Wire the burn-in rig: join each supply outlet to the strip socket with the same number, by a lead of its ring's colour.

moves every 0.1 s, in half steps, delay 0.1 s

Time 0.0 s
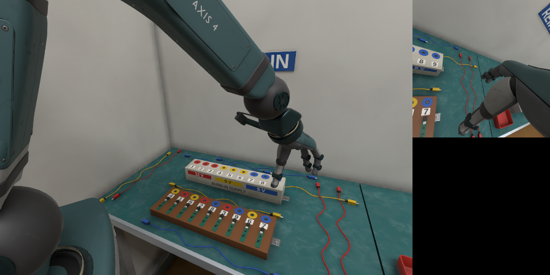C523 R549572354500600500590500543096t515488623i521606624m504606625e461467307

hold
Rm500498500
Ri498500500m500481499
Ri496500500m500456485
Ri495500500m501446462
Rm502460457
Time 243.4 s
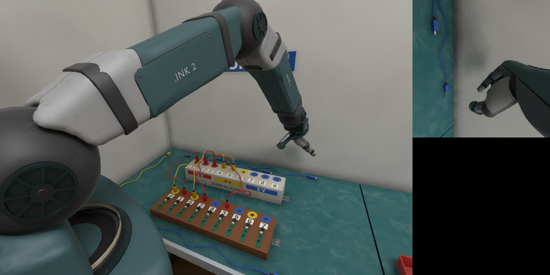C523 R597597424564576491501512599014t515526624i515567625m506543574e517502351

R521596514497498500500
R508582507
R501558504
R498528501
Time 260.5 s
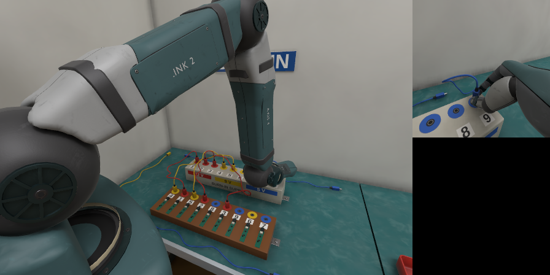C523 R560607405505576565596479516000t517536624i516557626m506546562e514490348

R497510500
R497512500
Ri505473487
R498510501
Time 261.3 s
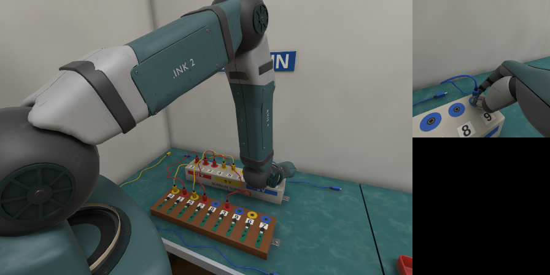C523 R559608405505576565596479517000t517536624i517557626m506546562e514491348

Rt500499500i499501500
R501500502498500501500t500497500i498503500
R501496502498502507500t501495500i499504500
R501488502498504514500t500494500i499505499m500499505
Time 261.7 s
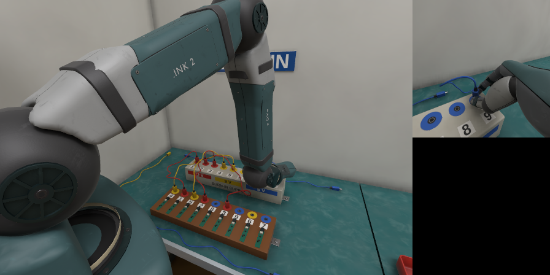C523 R559608405504576564597480517004t516534624i517560626m506546562e514489348

R501480502498508520500t499496500m500498507
R502474503497510525500t499499500i499502499m500497506
R502478503497510522500i499500500m500500505
R501486502497506515500m500501504
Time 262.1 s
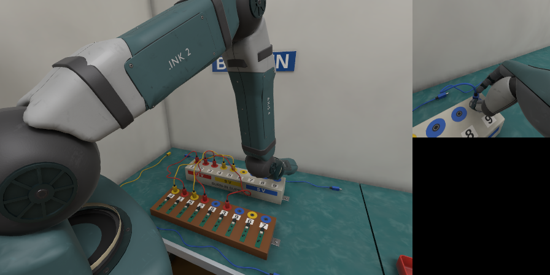C523 R559603406497577563599496511009t516529624i516564625m506543569e511483346

R502494499m500501504
R502498499
Rt499500501
Rm500500501
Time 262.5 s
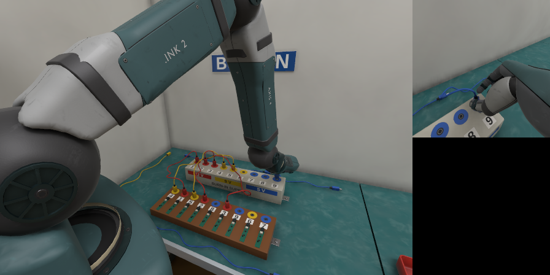C523 R559602406494578562600500509009t515530625i515563625m507544574e511481345

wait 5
R498502501
R497502502t500506500i501495500
R497500502
Rt500506500i500495500
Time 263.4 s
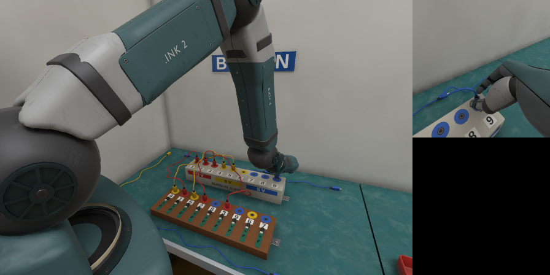C523 R559602406494578562600500509003t515534625i516560626m507544574e511482345

Rt500506500i500495500
Rt500506500i500495500
Rt500502499
Rt500506498i501494498m500500499
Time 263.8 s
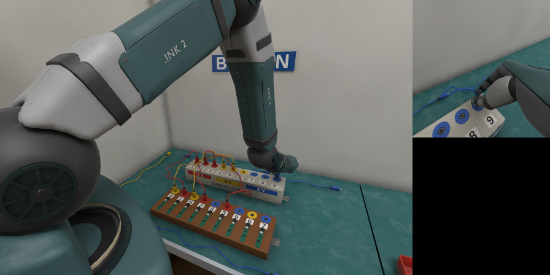C523 R559602406494578562600500509000t515537625i516557626m507544574e511481345

Rt501510496i502490496m500500497
Rt501516495i502486495
Rt501512496i502489496m500500497
Rt500509497i501492497m500500497
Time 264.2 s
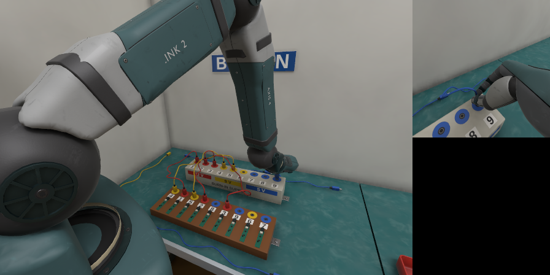C523 R559602406494578562600500509000t515539625i516555626m507544571e511481345

Rm500500497
Rm500500497
Rm500500497
R503502498
R505504496500502500500m500500497
R505506496t501510497i502490497m500500497
